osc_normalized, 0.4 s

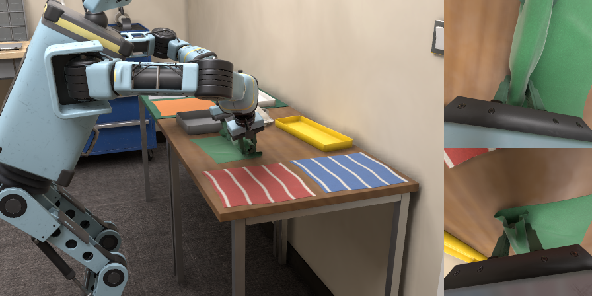R 575 -94 802, 22 35 -91, -97 0 -23, 31. L 574 51 801, 20 -17 -96, -98 1 -21, 31. Base. Camera 9 -1609 1381, 28 90 -34, 95 -30 -1

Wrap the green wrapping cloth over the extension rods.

[-0.001, 0.002, 0.024, 0.000, -0.315, 0.012, 0.54, 0.004, 0.001, 0.026, -0.005, -0.324, 0.008, 0.54, 0.000, 0.000, 0.000]
